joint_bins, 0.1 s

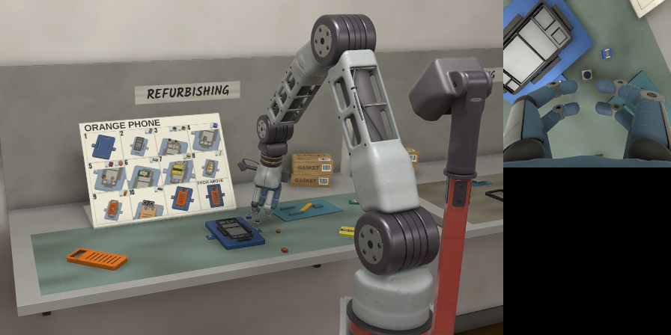R joints 55 25 112 0 32 43, 628 -447 45, 11 -15 -98, -14 -98 13, 23, tips 18 -20 131, 18 20 130, -18 19 130, -18 -19 130. Torso joints 293. Base. Camera 437 1169 661, 14 -95 -29, -99 -14 1

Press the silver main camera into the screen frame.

128 128 129 127 126 128 48 128 128 128 128 128 128 128 128 128 128 128 128 128 128 128 128
